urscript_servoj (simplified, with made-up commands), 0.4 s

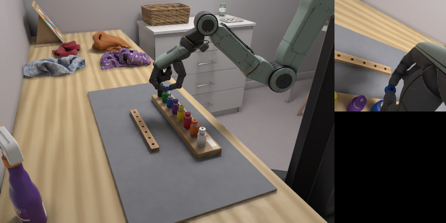R joints 13 11 120 0 -93 5, 599 -101 107, 3 4 -100, 95 -31 2, 3, tips 22 40 128, 24 72 130, 8 54 75, -14 52 67. Torso joints 617. Camera 867 746 512, -26 -83 -48, -95 30 0
servoj([0.2319, 0.1948, 2.0870, -0.0083, -1.6183, 0.0949])
rq_move(248)
set_thumb([0.022, 0.040, 0.128])
set_index([0.024, 0.072, 0.130])
set_middle([0.008, 0.054, 0.075])
set_ring([-0.014, 0.052, 0.067])
set_torso([0.617])

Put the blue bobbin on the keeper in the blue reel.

servoj([0.3420, 0.1878, 2.0589, 0.2219, -1.6201, -0.2008])
rq_move(255)
set_thumb([0.023, 0.046, 0.126])
set_index([0.025, 0.066, 0.127])
